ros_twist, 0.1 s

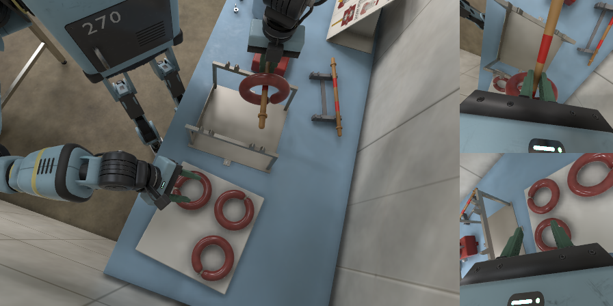R 522 -75 158, 36 53 -76, 49 -81 -33, 56. L 401 231 322, -1 0 -100, 64 77 0, 13. Base. Camera 675 -81 851, -25 21 -95, 54 84 4

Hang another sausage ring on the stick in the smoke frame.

right_twist: {linear: {x: 0.022, y: -0.093, z: -0.087}, angular: {x: -0.33, y: -0.62, z: 0.10}}
right_gripper: {position: 0.056}
left_twist: {linear: {x: 0.000, y: 0.000, z: 0.000}, angular: {x: 0.00, y: 0.00, z: 0.00}}
left_gripper: {position: 0.000}
cmd_vel: {linear: {x: 0.000, y: 0.000}, angular: {z: 0.00}}
